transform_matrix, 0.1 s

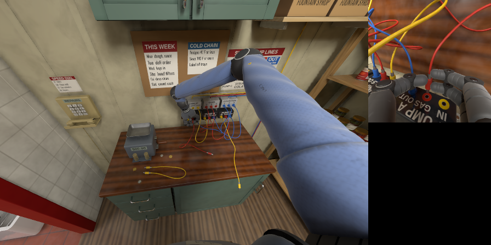R 924 -198 1030, 15 -37 -92, 0 93 -37, 5, tips 0 -15 159, 15 11 160, -15 13 161. Base. Camera 144 -16 1733, 75 -10 -66, -13 -99 0
matrix: -0.989 -0.001 0.145 0.924 -0.055 0.927 -0.371 -0.198 -0.134 -0.375 -0.917 1.030; gripper: 0.005; thumb: 0.000 -0.015 0.159; index: 0.015 0.011 0.160; middle: -0.015 0.013 0.161
base: 0.000 0.000 0.000

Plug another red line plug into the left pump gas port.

matrix: -0.990 -0.010 0.141 0.928 -0.062 0.928 -0.368 -0.199 -0.127 -0.374 -0.919 1.032; gripper: 0.000; thumb: 0.000 0.003 0.147; index: 0.015 -0.004 0.151; middle: -0.015 -0.004 0.151
